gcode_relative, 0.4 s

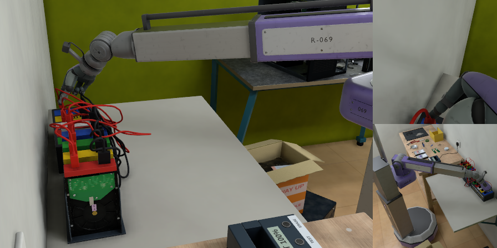R 600 -715 120, 57 -3 -82, -25 -96 -14, 0, tips 15 39 123, 16 59 122, 6 33 74, -8 29 67, -17 31 60. Base. Camera 974 449 604, -52 -74 -43, -82 57 2

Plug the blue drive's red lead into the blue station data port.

G91 G1 X-0.9 Y1.1 Z-6.1 A1.6 B-1.6 C-4.0 S0.3
M100 (thumb) -1.3 3.0 -0.1
